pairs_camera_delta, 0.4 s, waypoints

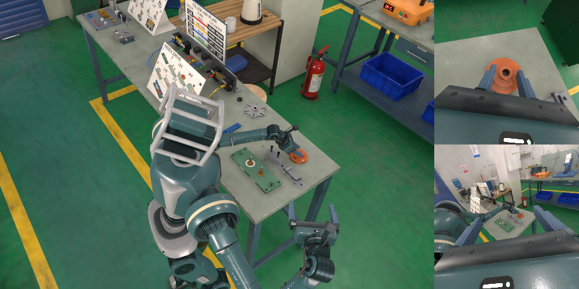R 286 191 1145, 8 -64 76, 100 8 -4, 110. L 409 31 1894, 69 43 58, 11 73 -67, 44. Base. Camera 1467, 1 -67 -74

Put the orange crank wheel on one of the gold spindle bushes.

R: position x=+0 y=+0 z=+0 | L: position x=+5 y=+8 z=+10 rotation rx=+0.5 ry=+0.1 rz=-0.1 | base forward=+0 left=+0 turn_left=+0.0
